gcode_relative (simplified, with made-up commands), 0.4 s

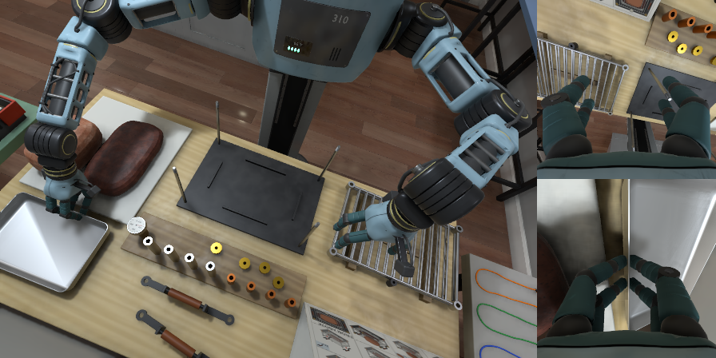R 534 -537 33, 36 -7 -93, 91 -19 37, 0, tips 19 -5 130, 19 8 131, -19 8 131, -19 -5 131. L 549 157 243, -1 0 -100, 6 -100 0, 95, tips 19 55 131, 19 -56 131, -19 -56 131, -19 56 131. Base. Camera 741 -85 744, -50 5 -87, -13 98 13

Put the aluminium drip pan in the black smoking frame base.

T1 G91 G1 X-6.0 Y26.5 Z67.9
T2 G91 G1 X25.0 Y-37.8 Z-18.3 A-0.6 B3.9 C32.3 S63.0
T2 M100 (thumb) 0.0 -14.6 0.1
T2 M100 (index) 0.0 13.4 0.2
T2 M100 (middle) 0.0 13.4 0.2
T2 M100 (ring) 0.0 -13.4 0.2
